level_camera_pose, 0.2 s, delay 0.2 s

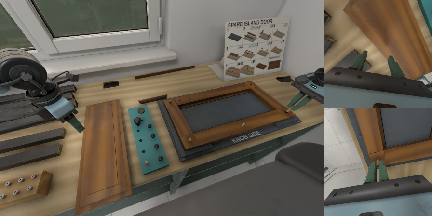R 536 367 334, 1 100 0, -30 0 96, 9. L -303 350 238, 0 100 0, 83 0 -56, 60. Base. Head -17 49. Camera 441, 0 75 66, 100 0 0
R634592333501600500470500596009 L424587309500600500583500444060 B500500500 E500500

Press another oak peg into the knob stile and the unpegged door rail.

R634594333501600500471500596000 E501500
